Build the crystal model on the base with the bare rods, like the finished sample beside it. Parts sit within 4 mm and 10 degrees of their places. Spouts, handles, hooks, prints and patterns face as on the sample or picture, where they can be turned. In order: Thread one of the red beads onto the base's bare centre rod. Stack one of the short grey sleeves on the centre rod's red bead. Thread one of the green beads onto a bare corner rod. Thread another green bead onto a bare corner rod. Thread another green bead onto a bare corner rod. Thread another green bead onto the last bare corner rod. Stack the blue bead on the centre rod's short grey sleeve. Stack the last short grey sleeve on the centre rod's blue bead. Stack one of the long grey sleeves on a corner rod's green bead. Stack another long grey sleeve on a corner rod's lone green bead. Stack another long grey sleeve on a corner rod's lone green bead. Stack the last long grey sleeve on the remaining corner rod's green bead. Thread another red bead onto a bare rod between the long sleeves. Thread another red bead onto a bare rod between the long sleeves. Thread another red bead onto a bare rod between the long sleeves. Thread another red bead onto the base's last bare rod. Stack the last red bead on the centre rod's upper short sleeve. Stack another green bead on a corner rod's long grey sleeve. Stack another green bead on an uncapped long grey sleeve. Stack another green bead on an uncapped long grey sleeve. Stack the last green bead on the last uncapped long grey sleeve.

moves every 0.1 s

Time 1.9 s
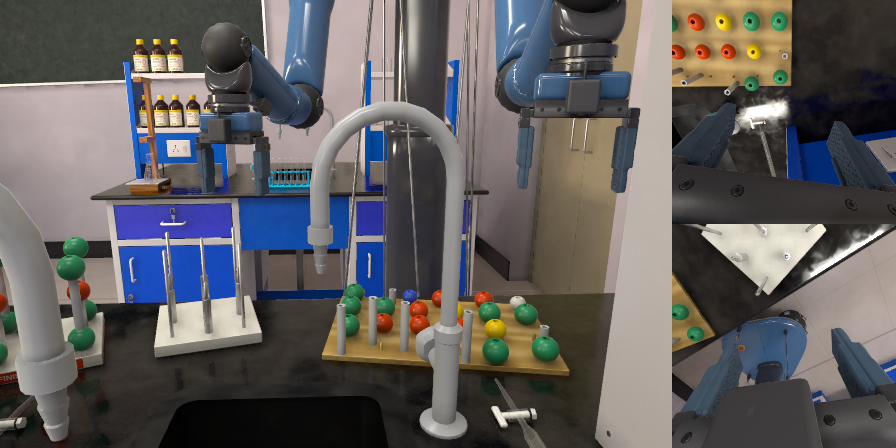C514 R457534451500600500405500532094e481498524 L571523394500600500595500468094e583490469

hold
B502496499
B506487497
B512475494
B518463490
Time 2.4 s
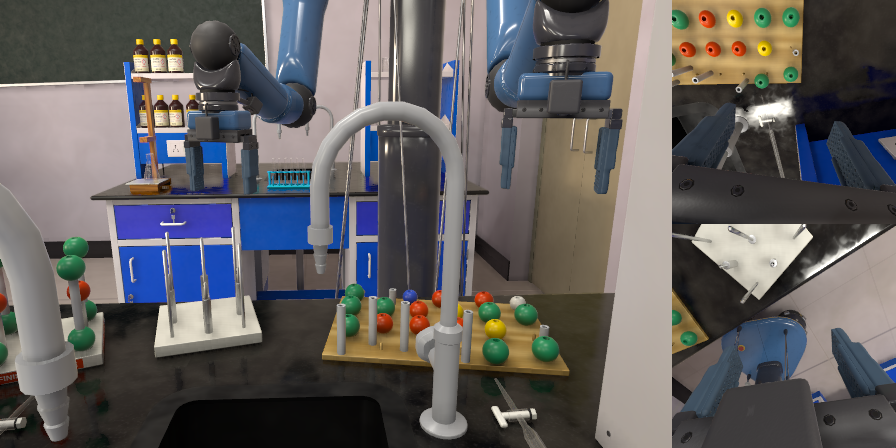C514 R450533452499600500406499534094e474498524 L563523393499600500594501467094e577490468

B522454488
B524448487
B525445486
B525446486
B523451487
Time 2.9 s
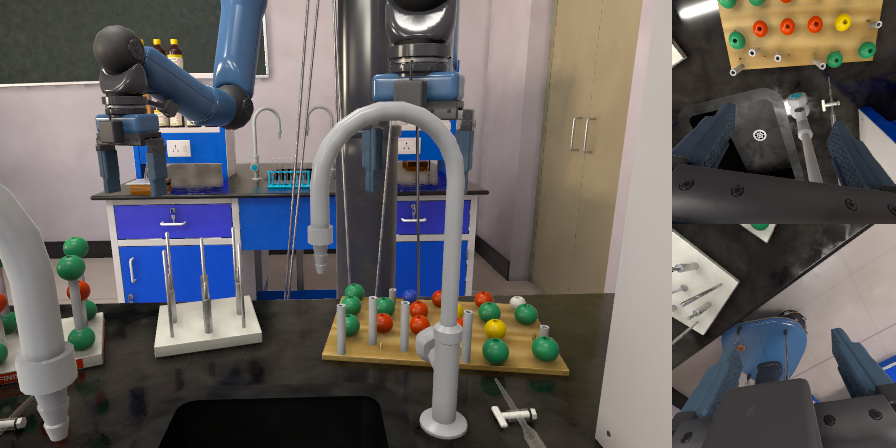C514 R410534454500600500408500539094e442498525 L520523389500600500592500462094e541490464

B520458489
B516467491
L503500500 B511478494
B505491497
hold
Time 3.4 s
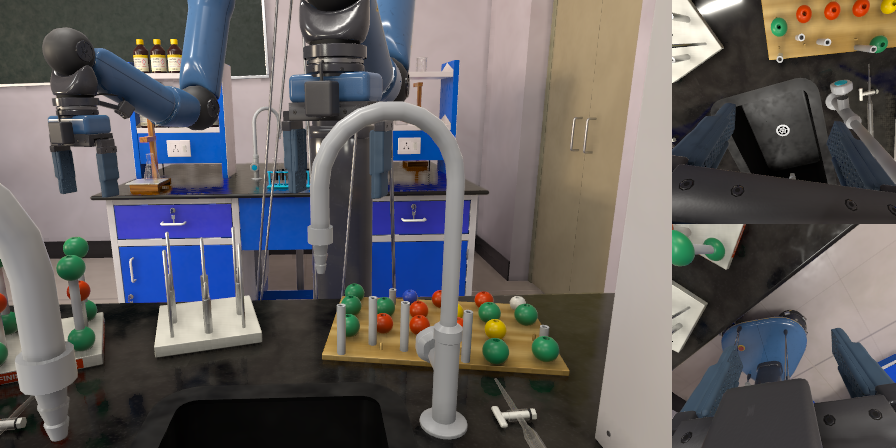C514 R393535455501600500409501541094e424498526 L501523388501600500591499459094e521490462

hold
hold
hold
hold
hold
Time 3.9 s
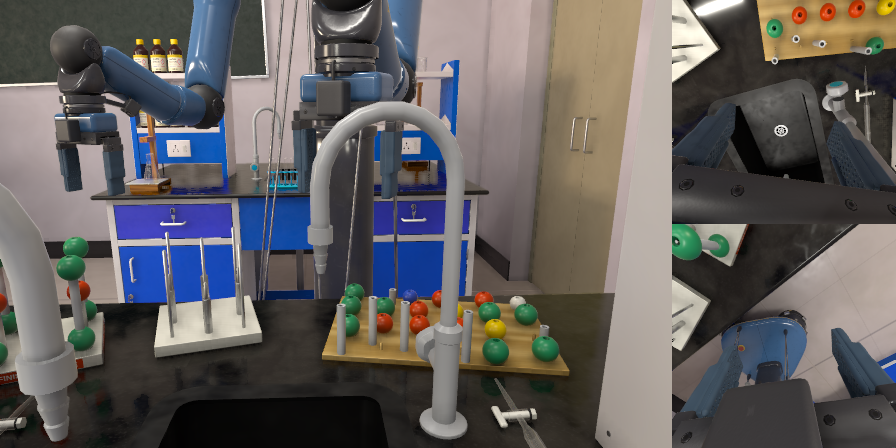C514 R395534455500600500409500541094e425498526 L503523388500600500591500459094e522490462

hold
hold
hold
R498499502500501500500 L502500500499497501500
R491500505500503500500 L501500501498493501500
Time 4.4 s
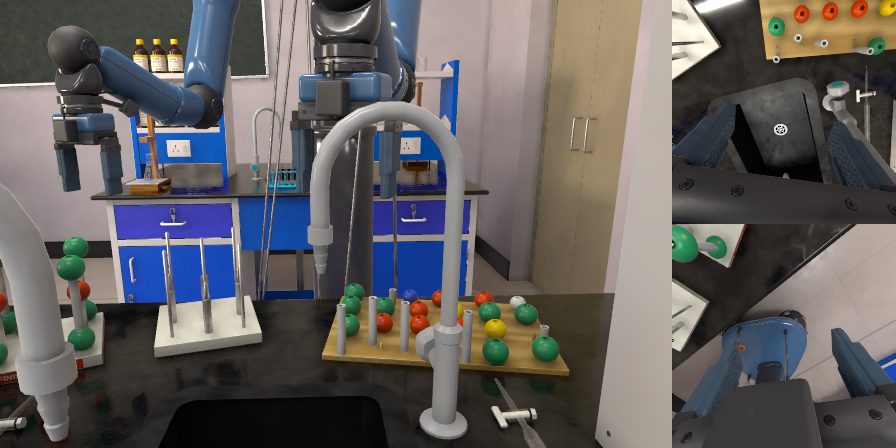C514 R394534456500600500409500542094e424498526 L504523388499600499593500462094e522490462

R482500508500505500500 L501502502496488501500
R478500510500506500500 L503504502495484501500
R482500509500506500500 L507507504496483502500
R489499506500504500500 L510509506497482502500
R496499503 L513512506499482502500
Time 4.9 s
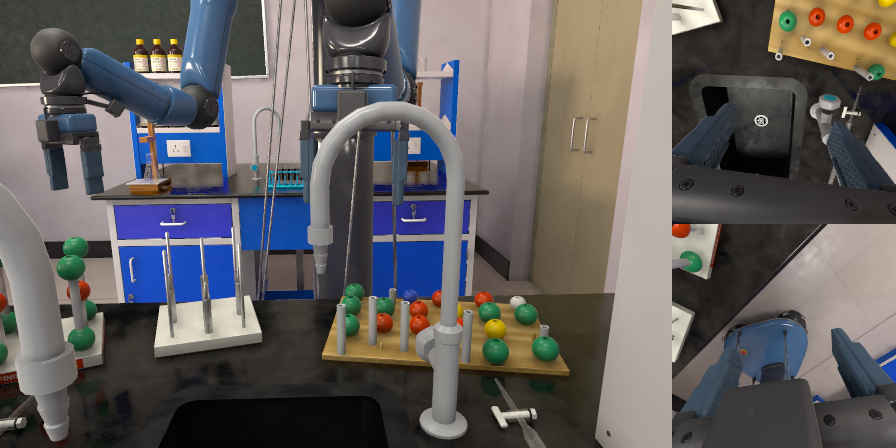C514 R385534460500600500413500550094e422498527 L507527390498600492600501493094e524493468

L515514507501482502460
R500500500 L516516508503482501460
L517517509505483501460
L517518510506483500500
L518518510506483500460
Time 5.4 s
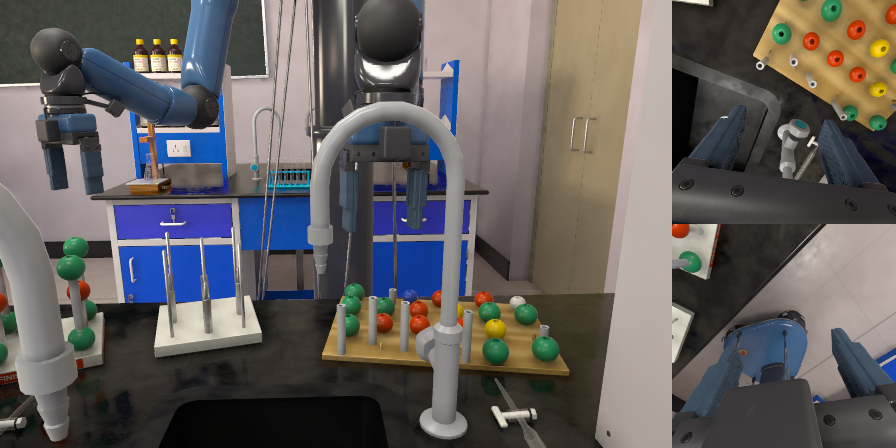C514 R385534460500600500413500550094e422498527 L516536395498600499596502526067e528495472

L520519511506483501470
L521519511506483501500
L521520511505482501500
L521521512504482501500
L521521512503482502500
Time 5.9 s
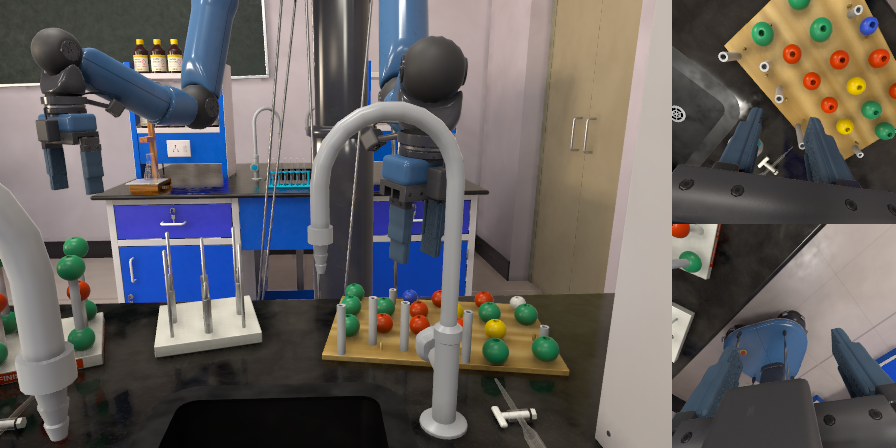C514 R385534460500600500413500550094e422498527 L527548401494600507582500557044e532497476

L520520511503482502500
L520520511503482502500
L520519510502483502500
L519519510502483503500
L517517510503482503500
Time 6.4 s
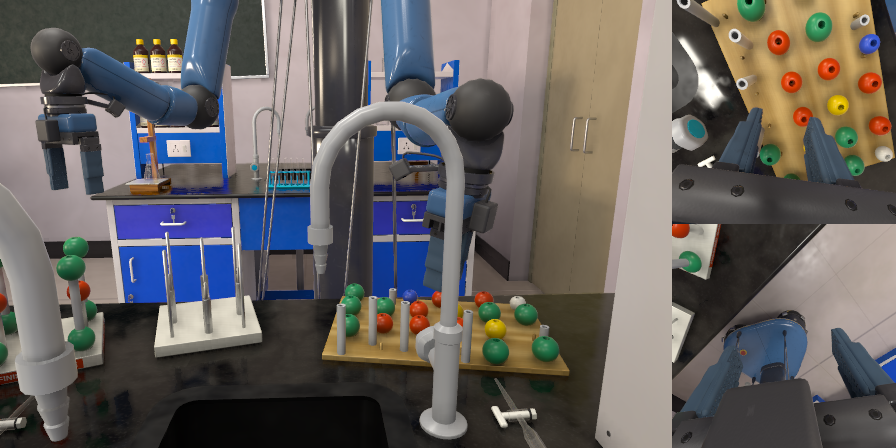C514 R385534460500600500413500550094e422498527 L537558406487599509561501579044e536498480

L515515508503482503500
L514514507502482504500
L512512507502482504500
L510510505501483505500
L507507504501483505500
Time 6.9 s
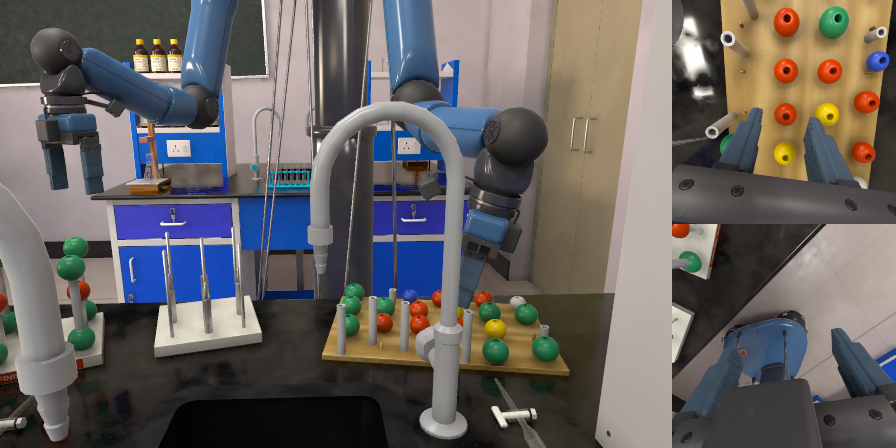C514 R385534460500600500413500550094e422498527 L545565410475597507527500596044e539499483

L505505503501483505500
L503503502501487504500
L501501501501492502500
L500500500500496501500
hold
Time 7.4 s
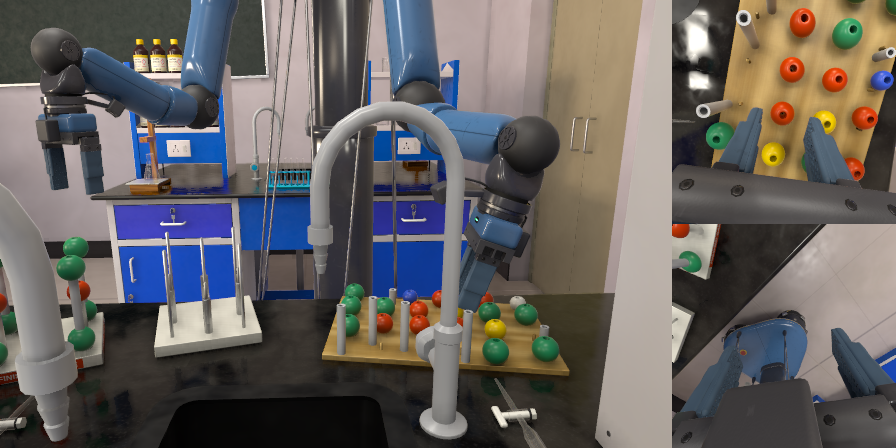C514 R385534460500600500413500550094e422498527 L546567411469595503509500600044e540499484

hold
hold
hold
L500499500
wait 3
L499510500
L498521500
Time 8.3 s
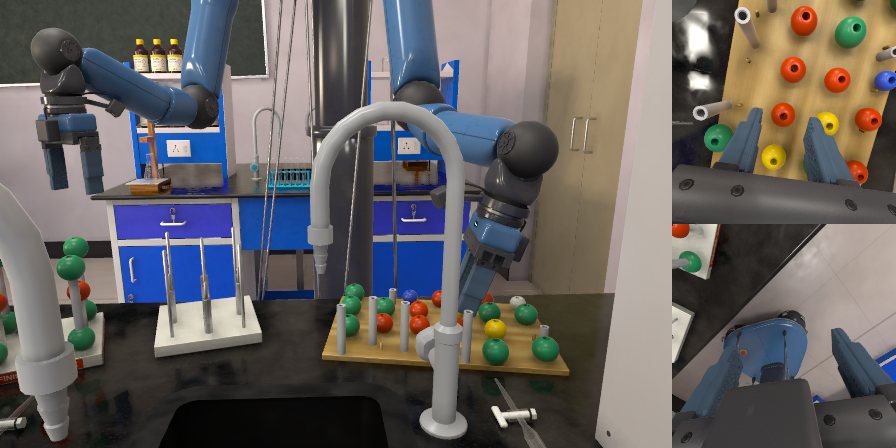C514 R385534460500600500413500550094e422498527 L545570411469595503510500600044e540499484

L499525500
L500523500500500500481
L500516500
L500507500
hold
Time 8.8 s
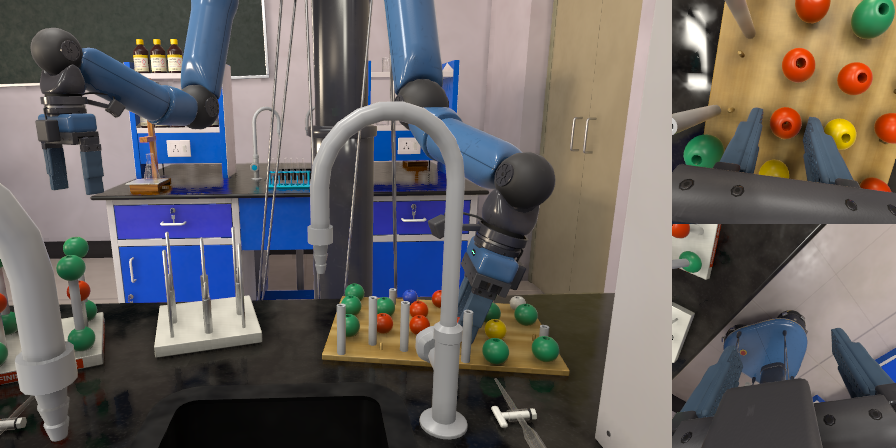C514 R385534460500600500413500550094e422498527 L545578411469595503510500600035e540498481

hold
hold
L500500500
L500500500500500500494
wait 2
L500493500
L499485500
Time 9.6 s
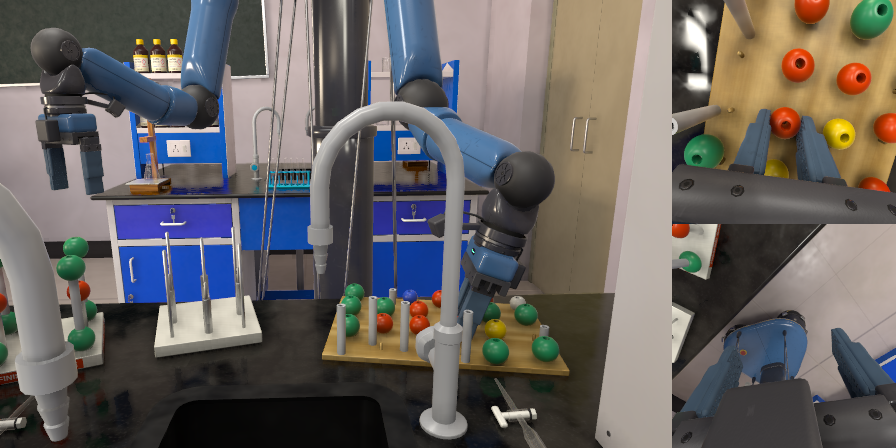C514 R385534460500600500413500550094e422498527 L545577410469595503510500600029e540498482

L493475502
L485469503
L472467504
L461469505
L454472506
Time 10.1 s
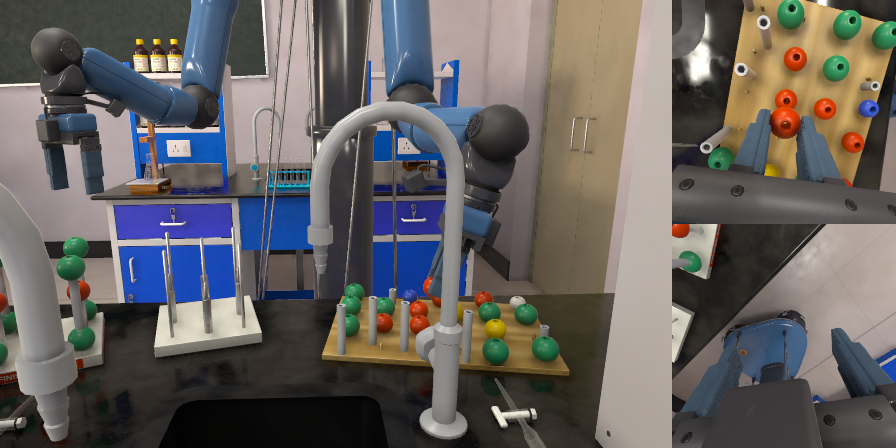C514 R385534460500600500413500550094e422498527 L534561412470595503509500600029e536500489

L451476506
L450479506
L450481506
L449483506
L448485506
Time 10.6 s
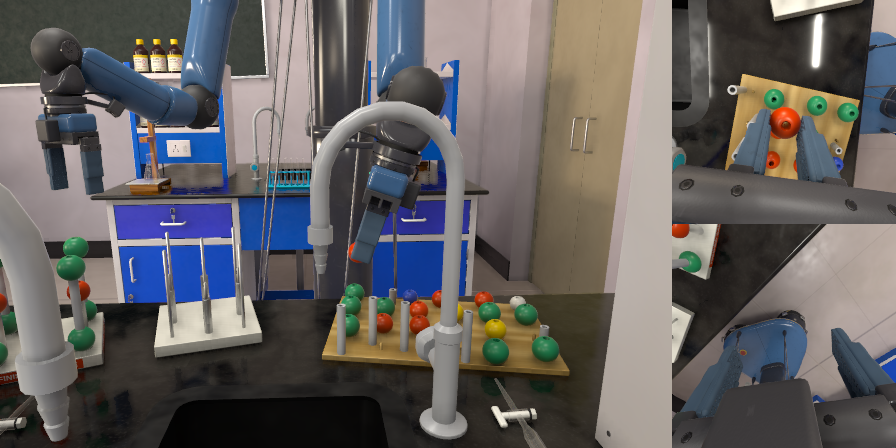C514 R385534460500600500413500550094e422498527 L506550415470595503510500600029e531501493

L448486506
L448486506
L448487506
L447488506
L448490506
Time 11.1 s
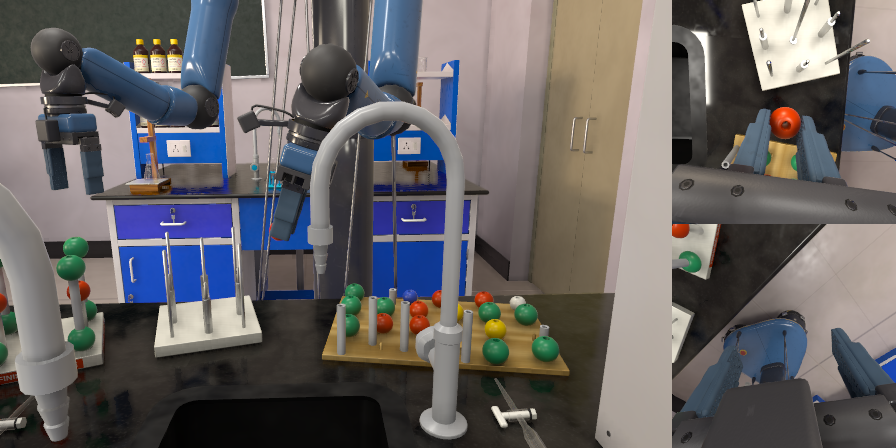C514 R385534460500600500413500550094e422498527 L478543419470595503510500600029e526500490

L448491505
L450493505
L455495505
L467499504
L481502502
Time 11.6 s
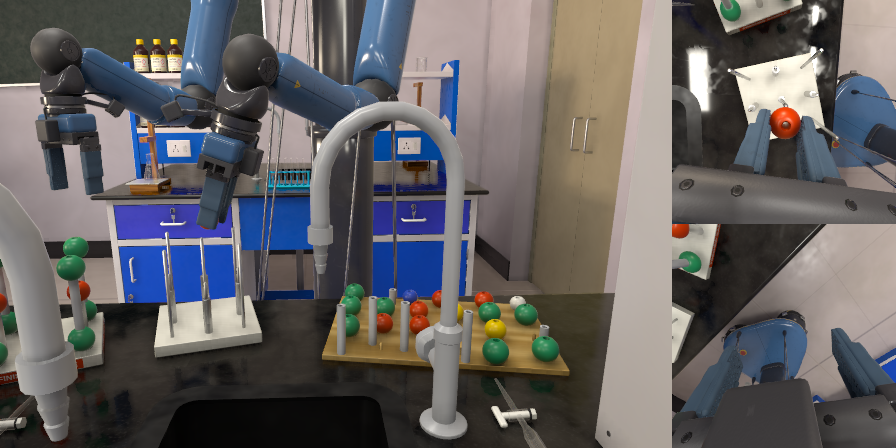C514 R385534460500600500413500550094e422498527 L454540421469595503510500600029e517498484

L492502501
hold
hold
hold
L501504500
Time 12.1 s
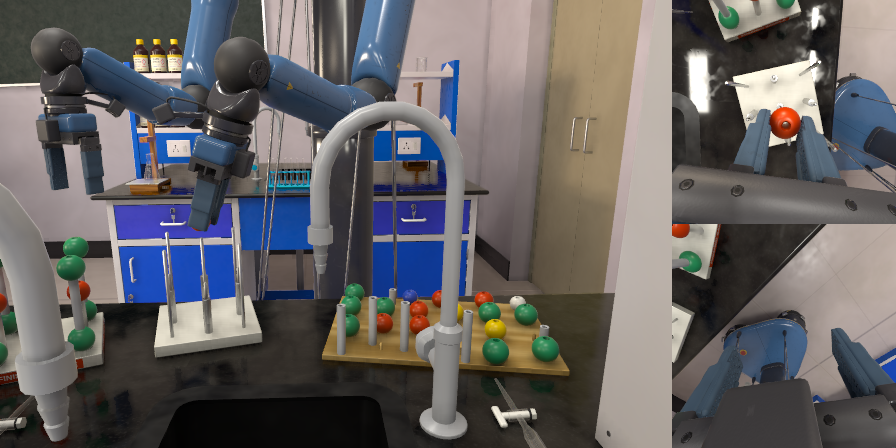C514 R385534460500600500413500550094e422498527 L451540422469595503510500600029e516498483

L500508500
L500509500
L500508500
L501510500
L501515500
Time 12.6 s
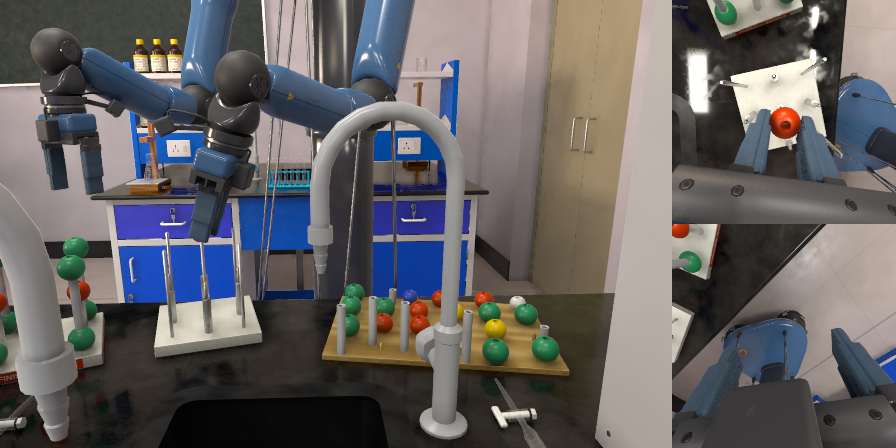C514 R385534460500600500413500550094e422498527 L451545422469595503510500600029e517498484

L501524500
L500531500
L500535500
L500536500
L500532500
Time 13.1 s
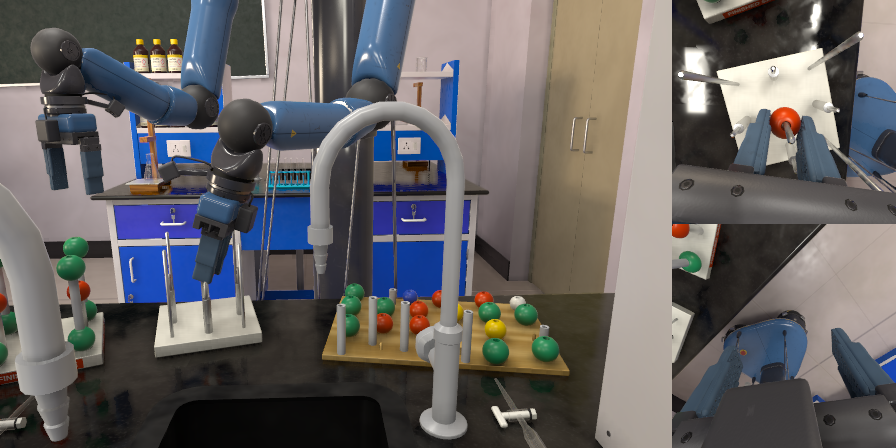C514 R385534460500600500413500550094e422498527 L451562422469595503510500600029e516498484

L500526500
L500518500
L500510500500500500510
hold
hold
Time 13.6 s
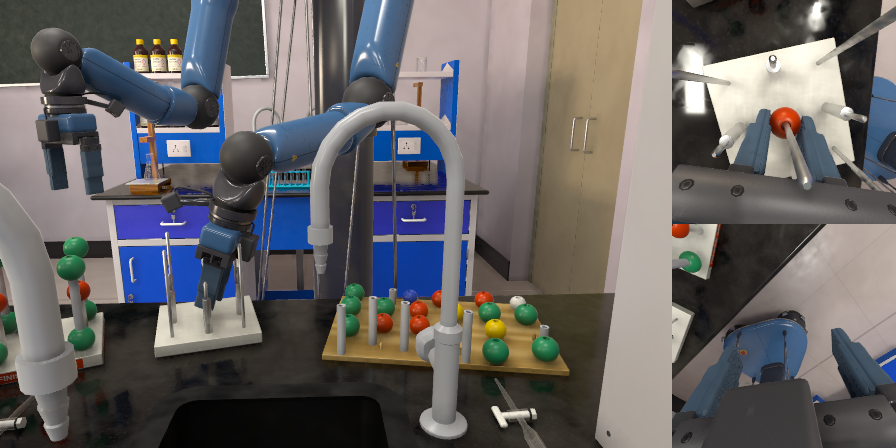C514 R385534460500600500413500550094e422498527 L451571422469595503510500600029e515497482

hold
hold
hold
hold
hold
L500493500
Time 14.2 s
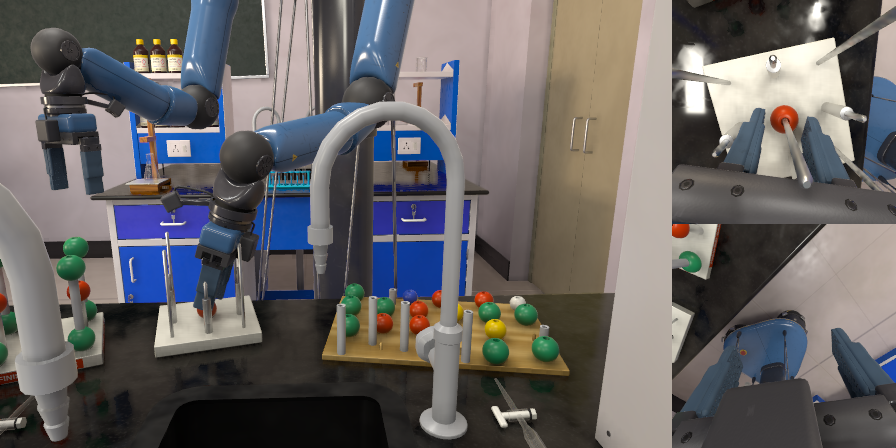C514 R385534460500600500413500550094e422498527 L451571422469595503510500600039e515497482

L500484500
L501471500
L501459501
L504453502
L510455503
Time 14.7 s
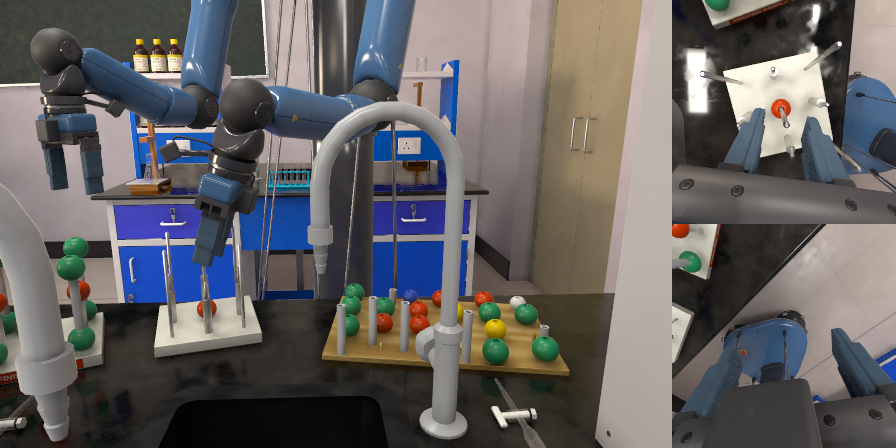C514 R385534460500600500413500550094e422498527 L452551422469595503510500600039e517498485

L517466504500500500500
L523480506500500501487
L534496509
L542508511501500501500
L545518512
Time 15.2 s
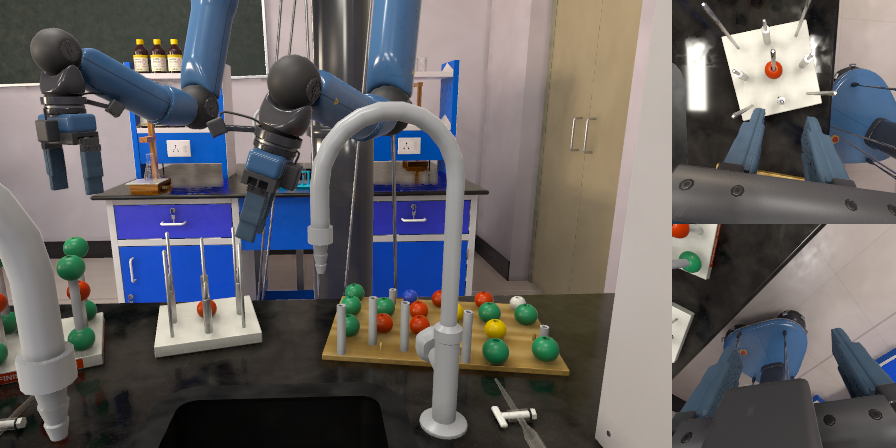C514 R385534460500600500413500550094e422498527 L470547427467594503509500600036e526501493

L546523512500500501500
L546524512
L546524512500500501500
L546524512
L547523513500500501500
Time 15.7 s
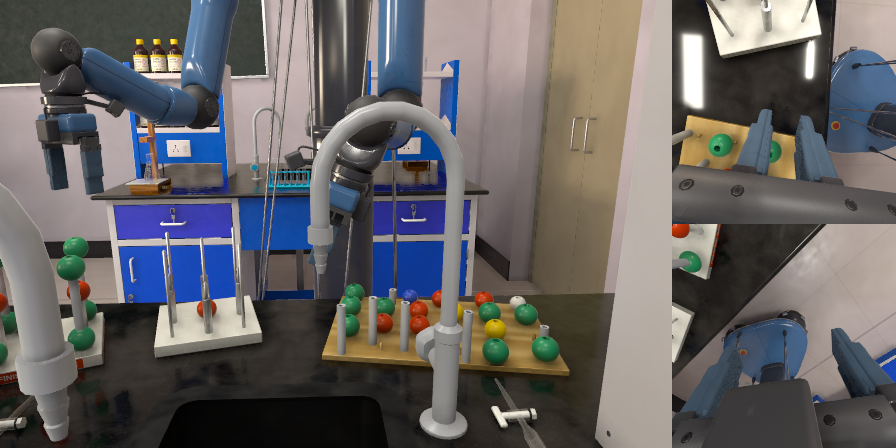C514 R385534460500600500413500550094e422498527 L495560433465594503509500600026e533502508

L548520512
L548518512500500500500
L546514512500500501500
L543511512
L532507508
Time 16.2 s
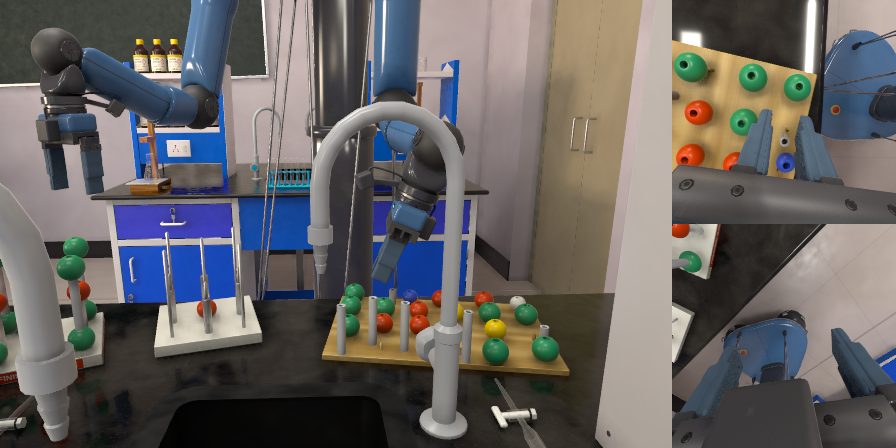C514 R385534460500600500413500550094e422498527 L520568440462593503509501600026e531501516

L519504505
L509501502
hold
hold
L500500500500500500500
L500501500
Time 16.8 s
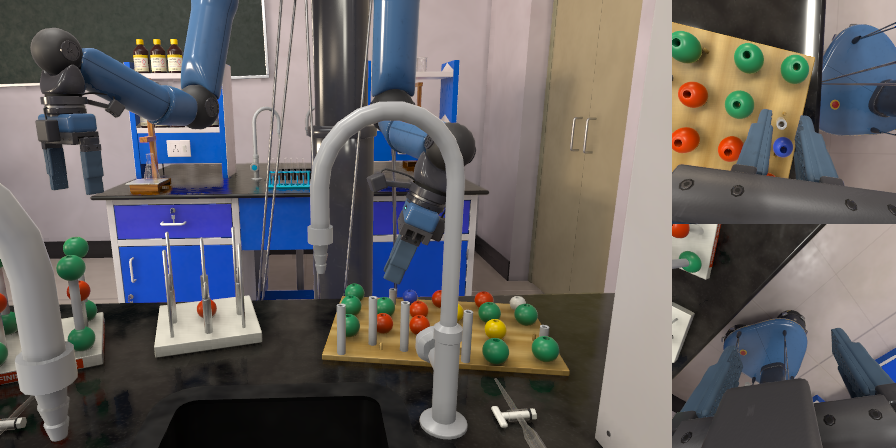C514 R385534460500600500413500550094e422498527 L523568441463593503509500600026e531501516

L500508499
L501515499
L501518500
L500517500500500500482
L500511500
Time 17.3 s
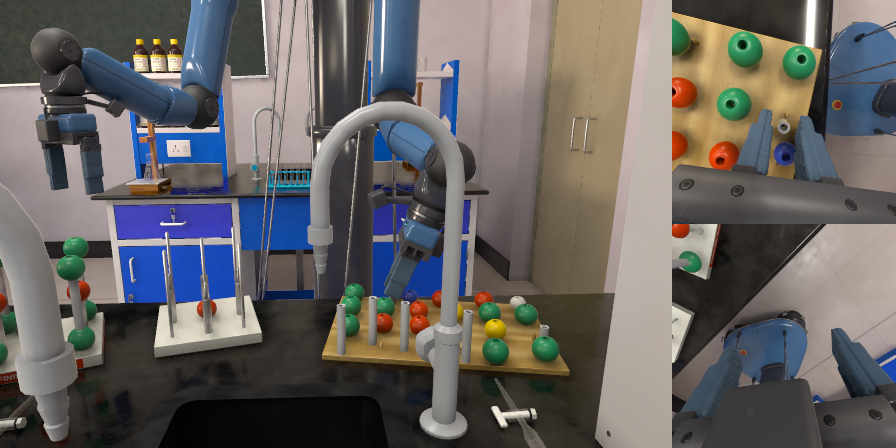C514 R385534460500600500413500550094e422498527 L524576440463593503509500600026e531501514

L500505500
L500502500
hold
hold
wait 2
L500500500500500500497
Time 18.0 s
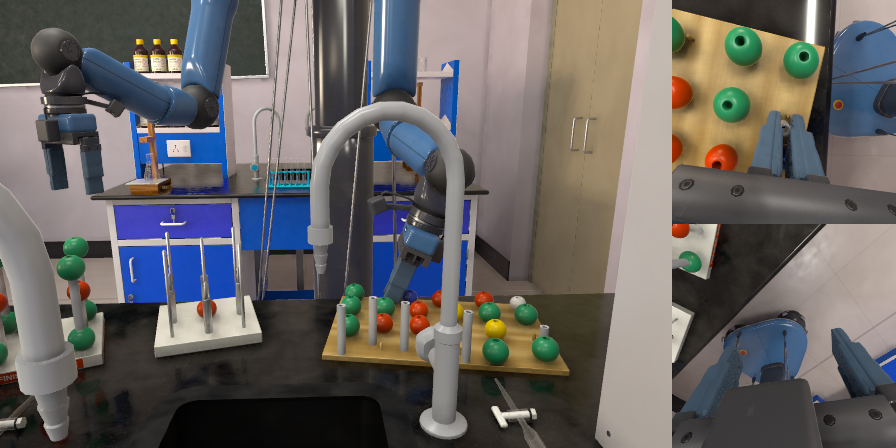C514 R385534460500600500413500550094e422498527 L523577440463593503509500600010e531501514

hold
hold
L500493500
L499486500
L495480499
L488475497
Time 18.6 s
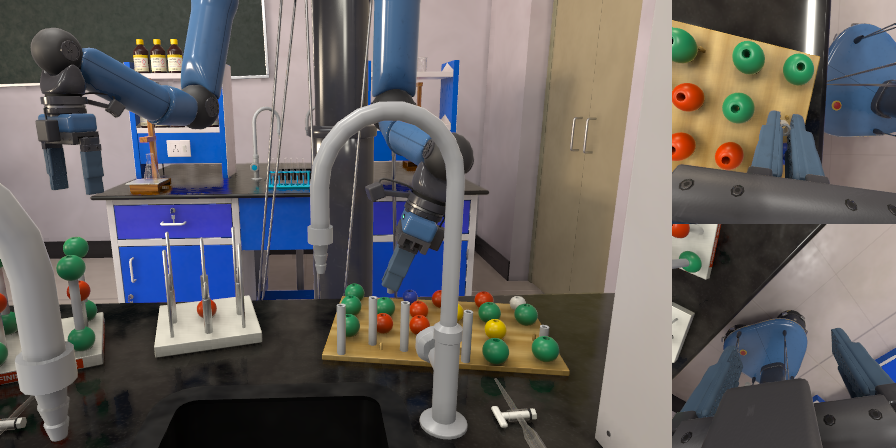C514 R385534460500600500413500550094e422498527 L522571440463593503509500600010e531501515

L476472494
L465471492
L458473490
L456476489
L455477488
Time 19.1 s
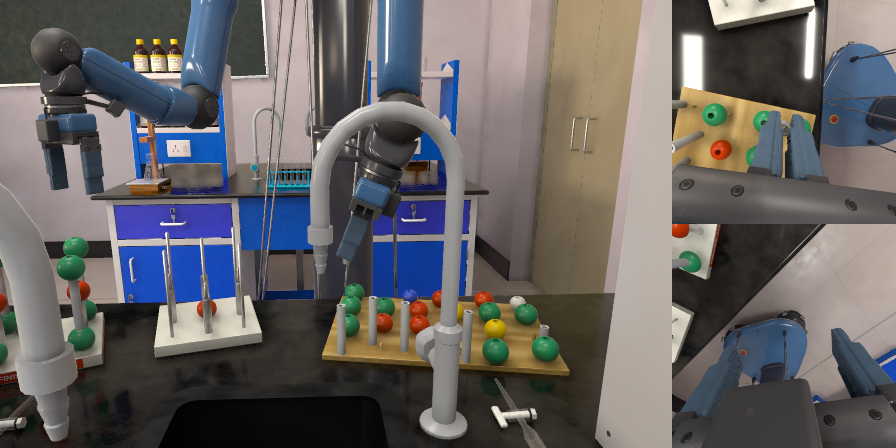C514 R385534460500600500413500550094e422498527 L501556435463593503509500600010e533501513

L455478488
L454480488
L453481488
L453482488
L453483488
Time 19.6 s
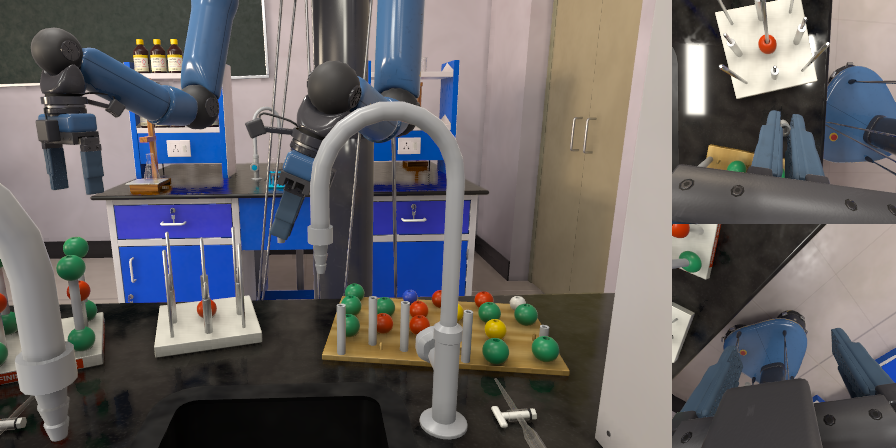C514 R385534460500600500413500550094e422498527 L478546429463593503509500600010e531502500

L453484488
L453485488
L456487489
L461491491
L472496493
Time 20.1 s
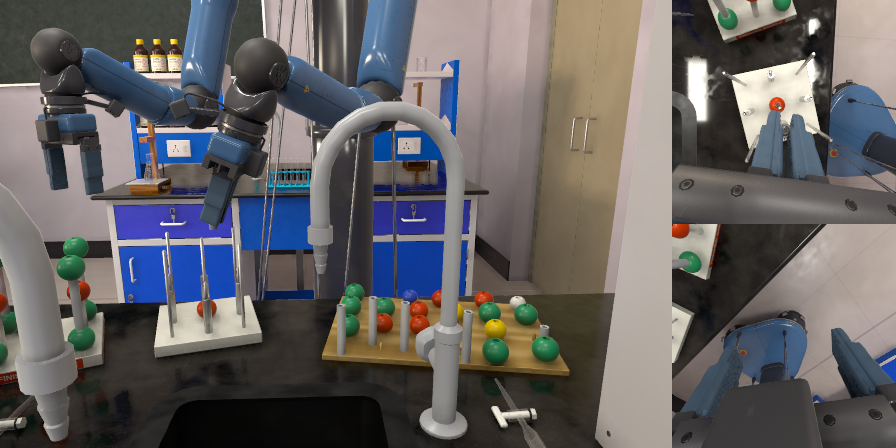C514 R385534460500600500413500550094e422498527 L452539423463593503509500600010e520499486

L484500496
L493501498
L499500500
hold
hold
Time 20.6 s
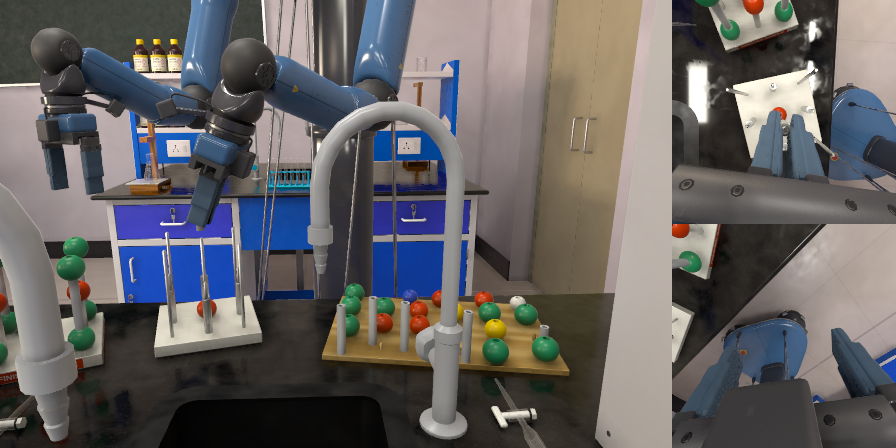C514 R385534460500600500413500550094e422498527 L449539422463593503509500600010e517498484

L500504500
L500509500
L501510500
L501510500
L500515500
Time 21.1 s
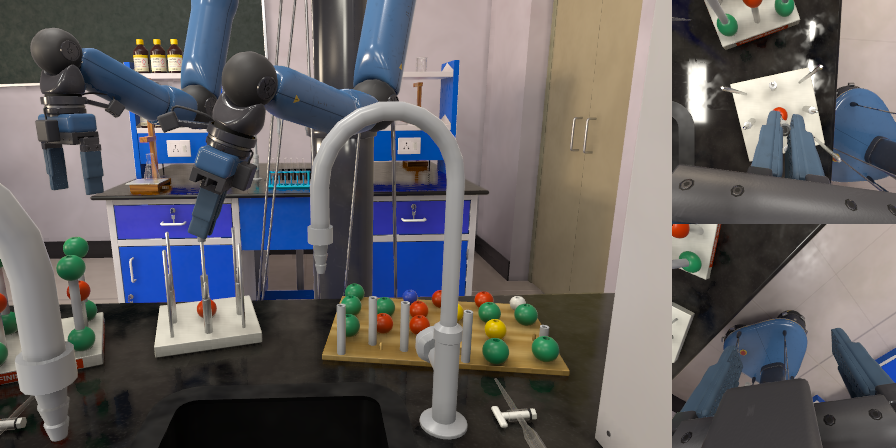C514 R385534460500600500413500550094e422498527 L449545422463593503509500600010e518498485

L500521500
L500530500
L500537500
L500537500
L500532500
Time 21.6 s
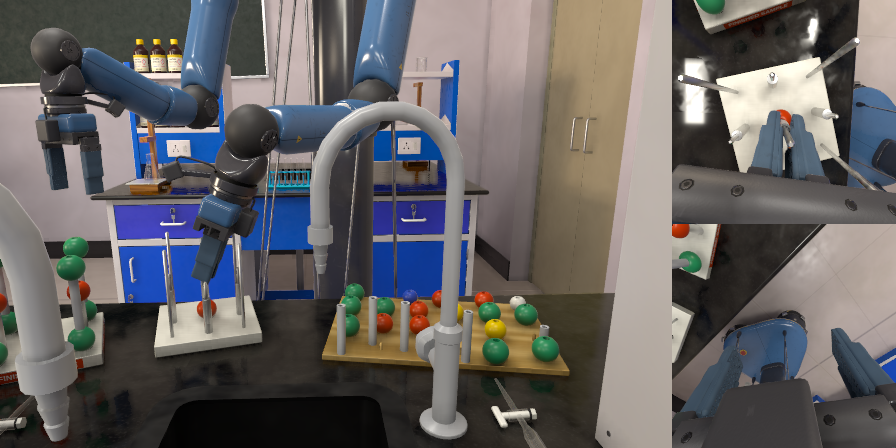C514 R385534460500600500413500550094e422498527 L449563422463593504509500600010e518498484

L501522500
L501513500500500500510
L500505500
hold
hold
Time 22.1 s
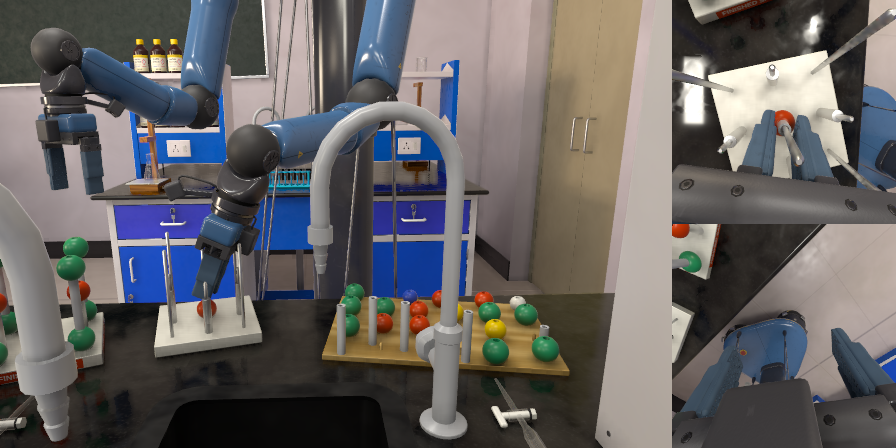C514 R385534460500600500413500550094e422498527 L449568422463593504510500600020e517498484

hold
hold
L500493500
L500484500
L500470500
L500460501
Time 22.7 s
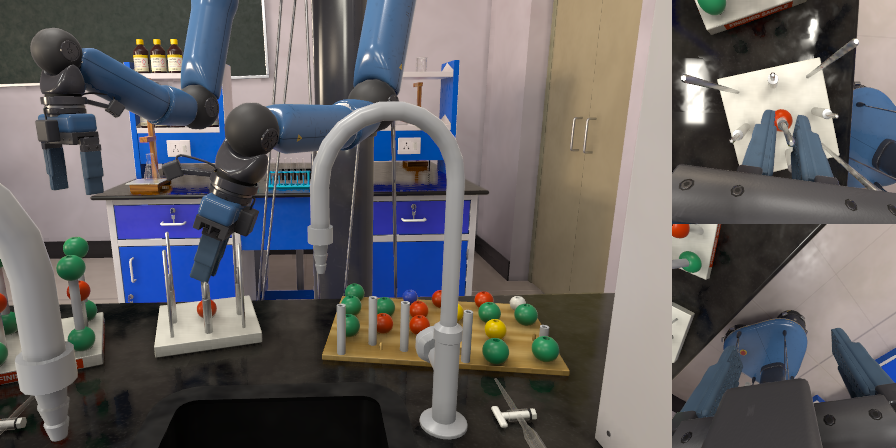C514 R385534460500600500413500550094e422498527 L449558422463593503509500600020e518498485

L501458500
L503462499
L512469496500498500500
L524477493500497500500
L537484490501496500500
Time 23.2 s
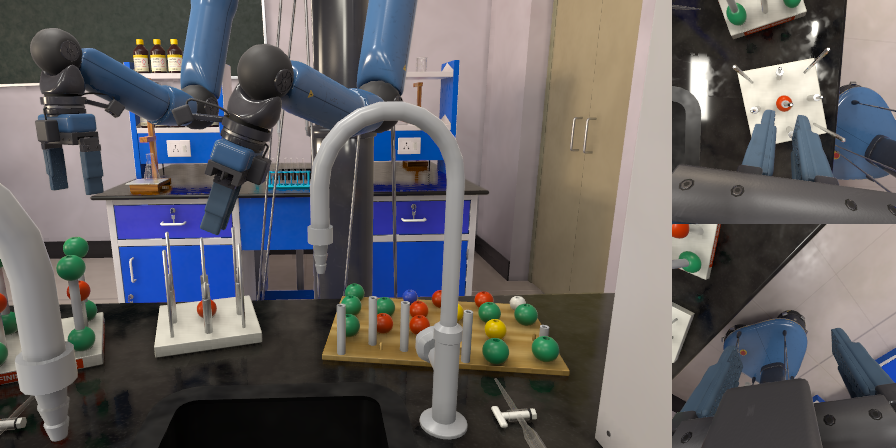C514 R385534460500600500413500550094e422498527 L455541420463593502507501600020e520499486

L547490487501495500528
L551496486500495500500
L551501485500495500500
L551504485500494500500
L551505485500494499500
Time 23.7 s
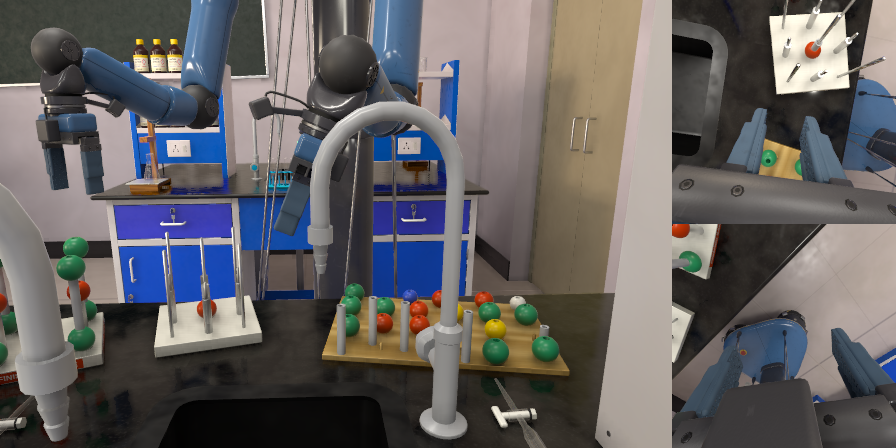C514 R385534460500600500413500550094e422498527 L485540412462592498495500600043e527500488

L551508486500494499500
L551510486500495499500
L551511485500495500500
L550512485500494500500
L550513486500494499500
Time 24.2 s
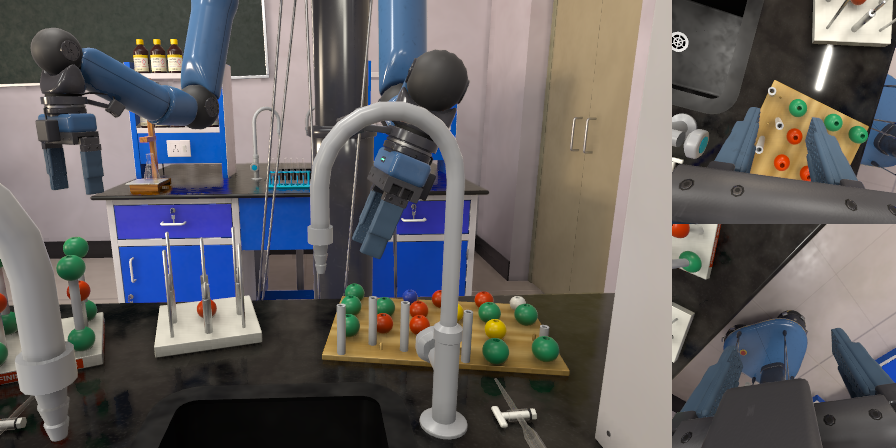C514 R385534460500600500413500550094e422498527 L513546404462592495485499599048e533500487

L550515485500495499500
L549516485499495499500
L548518486499494499500
L547521486500494499500
L546524487500495499500
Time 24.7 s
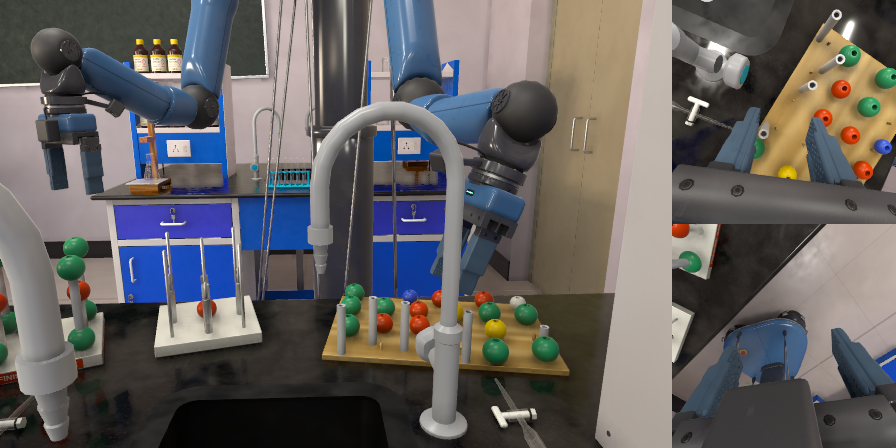C514 R385534460500600500413500550094e422498527 L540556396463593491475500597048e539498479

L540527489500496499500
L532528491500496500500
L520524494
L509516497
L503508499
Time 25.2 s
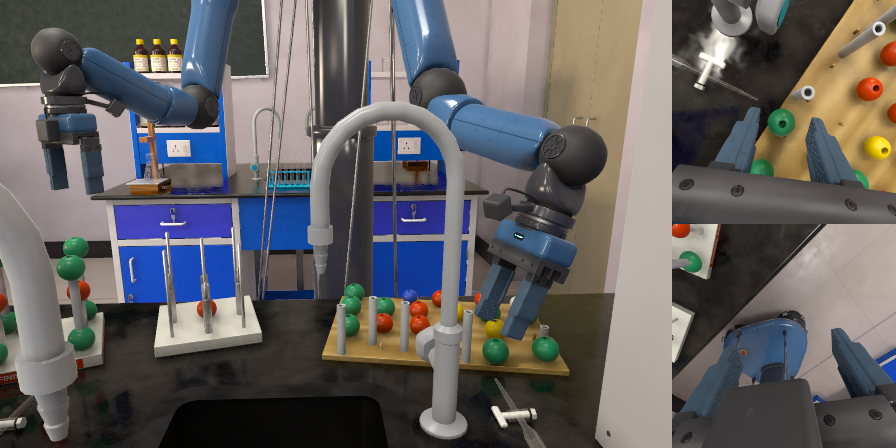C514 R385534460500600500413500550094e422498527 L552568392463592489471499596048e546494471

hold
hold
hold
L499508501
L499517501
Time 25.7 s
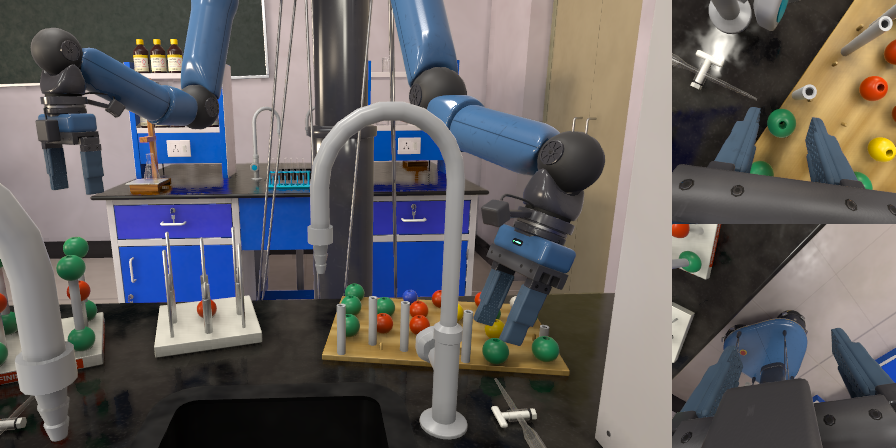C514 R385534460500600500413500550094e422498527 L552571393464593489471500596048e546494471

L500519500
L500517500500500499480
L500512500
L500506500
hold
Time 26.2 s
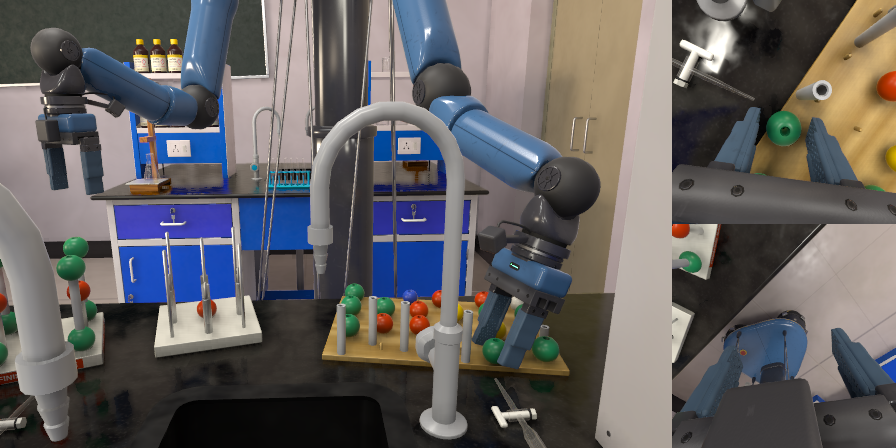C514 R385534460500600500413500550094e422498527 L552578392464593489471500596044e547492468

hold
L500500501
hold
hold
L500500500500500500495
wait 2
L500493500
L500484500
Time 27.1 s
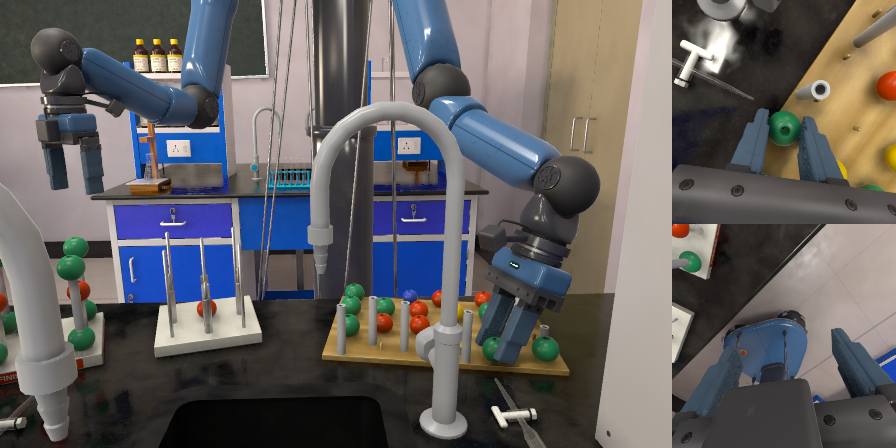C514 R385534460500600500413500550094e422498527 L552577392464593489471500596032e547493469

L500472500
L498462501
L489459503500500501500
L479462505
L467467508
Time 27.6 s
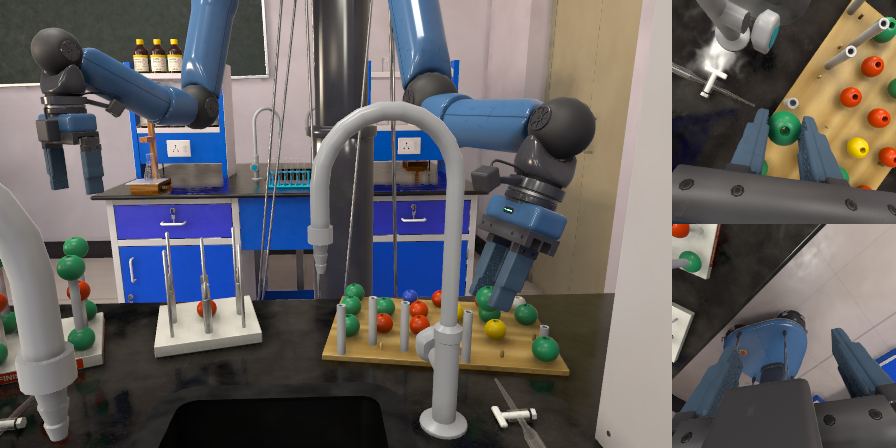C514 R385534460500600500413500550094e422498527 L549560393464593489470500596032e543496476

L457472510
L451477512
L449481512
L448485512
L448488513
